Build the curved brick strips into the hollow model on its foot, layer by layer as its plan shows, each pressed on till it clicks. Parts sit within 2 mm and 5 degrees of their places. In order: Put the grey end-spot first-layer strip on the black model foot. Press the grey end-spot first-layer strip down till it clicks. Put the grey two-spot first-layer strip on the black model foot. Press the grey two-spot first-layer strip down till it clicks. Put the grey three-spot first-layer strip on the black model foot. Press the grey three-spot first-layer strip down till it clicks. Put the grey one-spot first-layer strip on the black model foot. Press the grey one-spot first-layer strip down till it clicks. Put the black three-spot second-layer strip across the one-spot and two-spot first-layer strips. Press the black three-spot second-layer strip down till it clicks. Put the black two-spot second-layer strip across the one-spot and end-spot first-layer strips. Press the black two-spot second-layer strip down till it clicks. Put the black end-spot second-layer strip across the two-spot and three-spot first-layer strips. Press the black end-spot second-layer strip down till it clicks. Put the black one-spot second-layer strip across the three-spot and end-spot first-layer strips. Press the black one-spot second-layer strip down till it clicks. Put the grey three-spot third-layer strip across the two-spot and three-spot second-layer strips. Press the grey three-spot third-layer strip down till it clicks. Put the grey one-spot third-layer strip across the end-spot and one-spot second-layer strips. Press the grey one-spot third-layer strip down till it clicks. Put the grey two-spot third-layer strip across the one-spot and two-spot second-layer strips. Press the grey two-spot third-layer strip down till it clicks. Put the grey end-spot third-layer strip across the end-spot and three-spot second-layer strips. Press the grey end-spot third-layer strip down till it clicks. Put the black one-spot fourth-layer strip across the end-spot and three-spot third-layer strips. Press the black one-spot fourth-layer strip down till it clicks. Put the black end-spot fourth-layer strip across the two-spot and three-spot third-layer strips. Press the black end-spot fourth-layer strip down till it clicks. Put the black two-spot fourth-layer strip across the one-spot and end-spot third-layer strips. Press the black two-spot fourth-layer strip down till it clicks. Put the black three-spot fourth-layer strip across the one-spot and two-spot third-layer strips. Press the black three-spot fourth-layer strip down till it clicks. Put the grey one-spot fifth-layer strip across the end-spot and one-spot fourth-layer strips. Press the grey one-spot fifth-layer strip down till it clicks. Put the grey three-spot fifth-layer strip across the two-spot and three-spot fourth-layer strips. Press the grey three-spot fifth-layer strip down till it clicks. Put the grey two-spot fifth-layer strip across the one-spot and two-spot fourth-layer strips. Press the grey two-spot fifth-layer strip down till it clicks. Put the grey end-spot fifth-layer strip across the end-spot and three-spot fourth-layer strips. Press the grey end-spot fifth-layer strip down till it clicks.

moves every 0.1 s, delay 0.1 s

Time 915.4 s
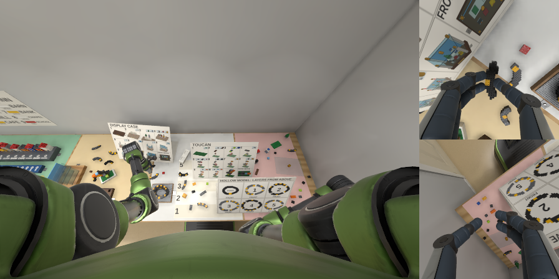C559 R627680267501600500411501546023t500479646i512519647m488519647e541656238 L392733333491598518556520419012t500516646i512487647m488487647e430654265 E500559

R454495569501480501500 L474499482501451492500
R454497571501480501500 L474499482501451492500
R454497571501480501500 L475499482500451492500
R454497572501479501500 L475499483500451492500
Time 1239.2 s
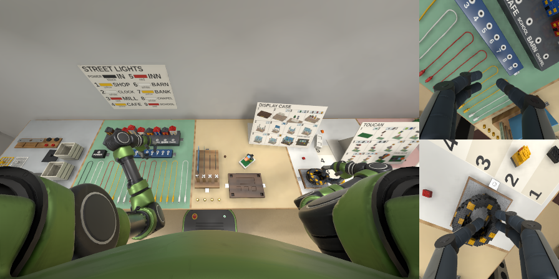C559 R666701305502600496554496416019t500482645i512519648m488518648e594645260 L412685337500600500567500574024t500521646i512480647m488480647e438657251 E500559

Rm500499498
Rm500499498
Ri500499499
hold
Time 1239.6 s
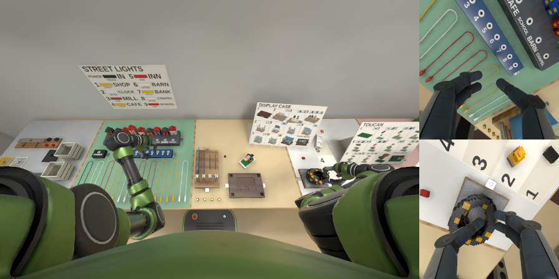C559 R667701304502600496554496416017t500482645i512517647m488517647e595645260 L412685337500600500567500574024t500521646i512480647m488480647e438657251 E500559

R498499501
R495499505
R493499508
R493500508
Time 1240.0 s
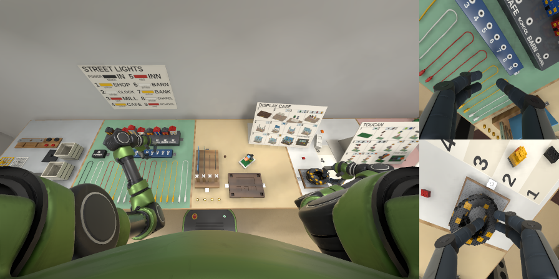C559 R666701305502600496554496416017t500482645i512517647m488517646e595645260 L412685337500600500567500574024t500521646i512480647m488480647e438657251 E500559

R495502506
R497505503
R499508501
R499511499
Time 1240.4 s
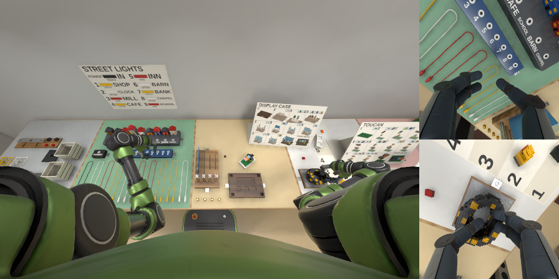C559 R665702307502600496554496416017t500482645i512517647m488517646e594646261 L412685337500600500567500574024t500521646i512480647m488480647e438657251 E500559

R499513499
R499516499
R499517500
R499517500i500502502m500502502
